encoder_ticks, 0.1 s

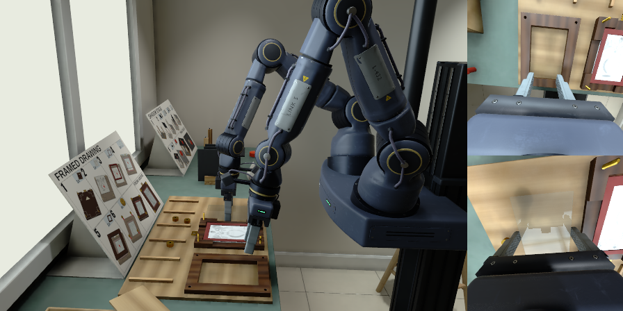R joints -11 60 0 98 -39 32 46, 464 -91 21, 0 0 -100, 1 100 0, 104. L joints -15 34 -27 126 -31 10 21, 401 250 103, 20 3 -98, 0 -100 -3, 46. Torso joints 541. Base. Camera 422 1007 549, 3 -95 -30, -100 -3 2
1927,2728,2044,3166,1603,2409,2576,104,1882,2430,1739,3480,1700,2162,2284,46,541,0,0,2048

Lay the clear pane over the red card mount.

1927,2721,2046,3168,1606,2416,2573,102,1881,2430,1739,3480,1700,2162,2284,46,541,0,0,2048
